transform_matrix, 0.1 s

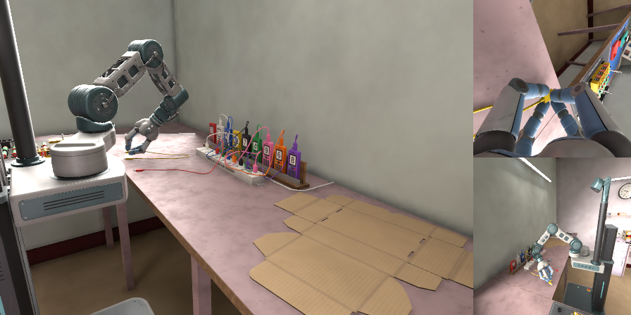R 304 414 49, -63 31 -71, -14 85 50, 11, tips 0 -20 156, 8 0 152, 0 10 152, -19 0 156. Base. Camera -42 -921 416, 54 79 -30, 83 -56 1
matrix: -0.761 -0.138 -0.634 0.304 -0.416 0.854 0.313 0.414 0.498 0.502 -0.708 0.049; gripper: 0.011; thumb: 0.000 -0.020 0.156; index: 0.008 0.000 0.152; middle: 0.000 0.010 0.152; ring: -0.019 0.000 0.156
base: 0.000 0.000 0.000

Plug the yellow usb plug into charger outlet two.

matrix: -0.808 -0.223 -0.545 0.320 -0.411 0.877 0.250 0.406 0.422 0.426 -0.800 0.068; gripper: 0.000; thumb: 0.000 -0.004 0.148; index: -0.008 0.000 0.142; middle: 0.000 -0.006 0.142; ring: 0.005 -0.001 0.142
